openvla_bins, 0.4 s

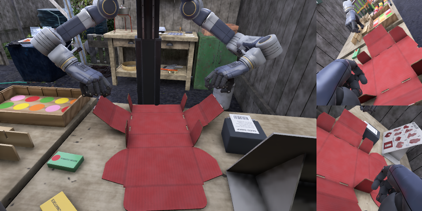R -216 -26 654, 12 88 46, 97 1 -26, 26, tips 17 18 106, 16 75 107, 6 44 74, -10 40 66, -21 39 60. L 224 -53 709, -27 86 44, 95 16 28, 26, tips 16 -19 107, 16 -75 108, 6 -43 75, -10 -40 66, -22 -39 60. Base. Camera 445, 2 -87 -49

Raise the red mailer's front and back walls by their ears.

127 128 128 128 128 128 69 128 128 128 128 128 128 128 128 128 128 128 128 128 128 128 127 127 128 128 128 128 68 128 128 128 128 128 128 128 128 128 128 128 128 128 128 128 134 142 121
